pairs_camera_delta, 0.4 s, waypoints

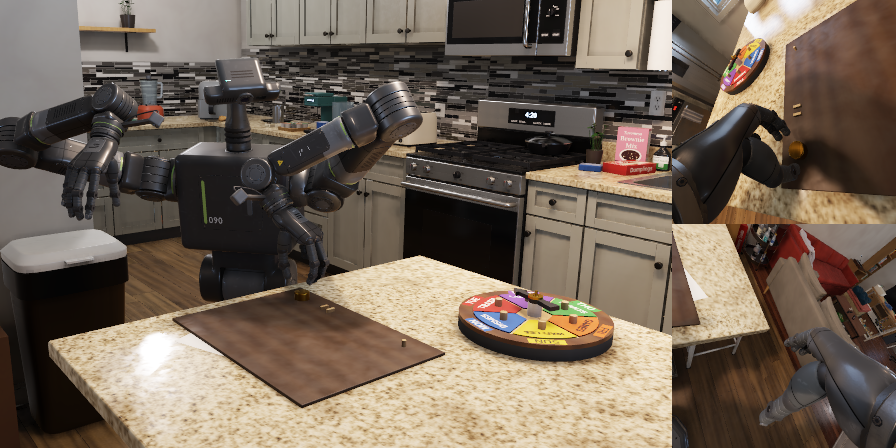R -469 -34 1359, -1 97 24, -20 23 -95, 96, tips 15 -12 123, 21 106 124, 4 106 125, -13 107 122, -28 104 102. L -74 105 1389, -1 97 23, -87 -12 47, 43, tips 15 -17 125, 23 -76 125, 6 -76 125, -10 -40 66, -22 -39 60. Base. Camera 484, 1 -97 -23

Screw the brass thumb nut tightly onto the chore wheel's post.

R: position x=+0 y=+0 z=+0 rotation rx=+0.0 ry=+0.0 rz=+0.1 | L: position x=+4 y=+32 z=+4 grip=+1 thumb thumb_x=+0 thumb_y=-1 thumb_z=+1 index index_x=+0 index_y=+1 index_z=+0 middle middle_x=+0 middle_y=+0 middle_z=+0 little little_x=+0 little_y=+0 little_z=+0 | base forward=+0 left=+0 turn_left=+0.0
